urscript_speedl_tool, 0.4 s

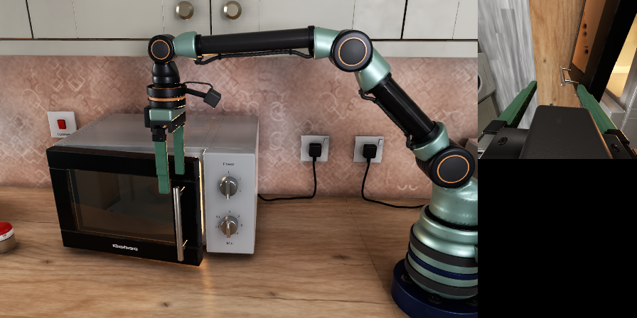R -125 280 661, 0 100 0, 16 0 99, 80. Camera 490, 0 35 94, 100 0 0

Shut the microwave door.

speedl(in_tool([-0.010, 0.084, 0.000, 0.00, -0.02, -0.13]), a=5)
rq_move(0)
